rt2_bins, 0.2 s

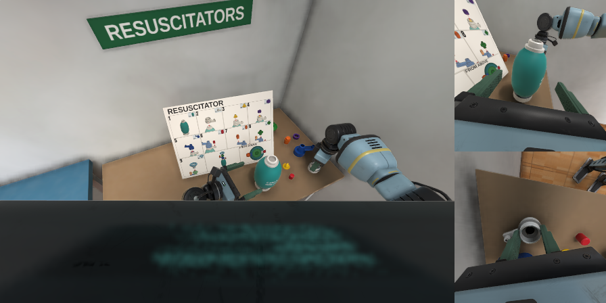R 493 -396 33, -1 0 -100, -73 68 1, 40. L 374 -78 140, 45 -88 -17, -89 -46 0, 110. Base. Camera 82 0 694, 59 0 -81, 0 -100 0

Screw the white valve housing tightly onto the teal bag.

0 128 129 142 128 128 130 171 134 120 127 128 128 128 0 128 128 128
